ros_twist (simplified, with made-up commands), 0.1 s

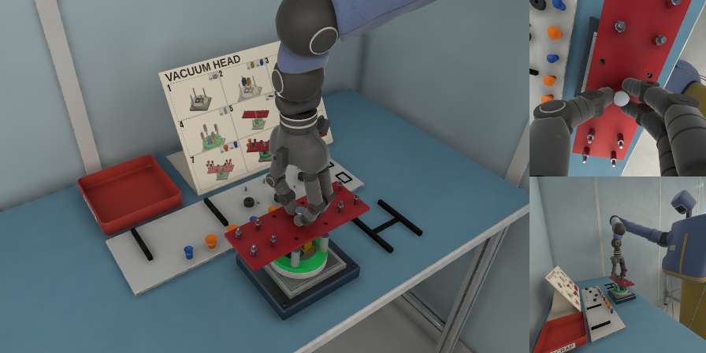R 641 -84 167, -4 -3 -100, -93 -35 5, 8, tips 0 -16 176, 15 15 178, -15 14 177. Base. Camera 101 261 755, 70 -35 -63, -45 -89 0

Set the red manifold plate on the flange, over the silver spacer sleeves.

twist: {linear: {x: 0.002, y: 0.001, z: -0.024}, angular: {x: -0.04, y: 0.02, z: -0.01}}
gripper: {position: 0.000}
thumb: {thumb_x: 0.000, thumb_y: 0.000, thumb_z: 0.000}
index: {index_x: 0.000, index_y: 0.000, index_z: 0.000}
middle: {middle_x: 0.000, middle_y: 0.000, middle_z: 0.000}
cmd_vel: {linear: {x: 0.000, y: 0.000}, angular: {z: 0.00}}
